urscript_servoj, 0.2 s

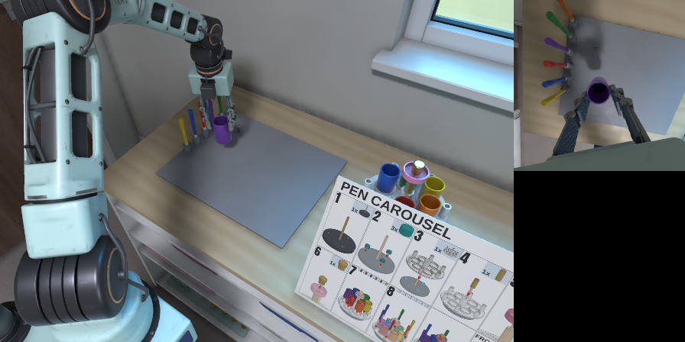R joints -40 43 -27 89 25 48 -21, 567 219 155, 9 4 -100, 43 -90 1, 46. Torso joints 341. Base. Camera -7 -331 822, 53 40 -74, 57 -82 -4
servoj([-0.7029, 0.7578, -0.4651, 1.5446, 0.4284, 0.8413, -0.3608])
rq_move(169)
set_torso([0.341])
set_base([0.000, 0.000, 0.0000])

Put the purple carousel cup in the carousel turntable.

servoj([-0.6709, 0.6953, -0.5173, 1.6243, 0.4387, 0.8460, -0.3310])
rq_move(176)
set_base([0.000, 0.000, 0.0001])
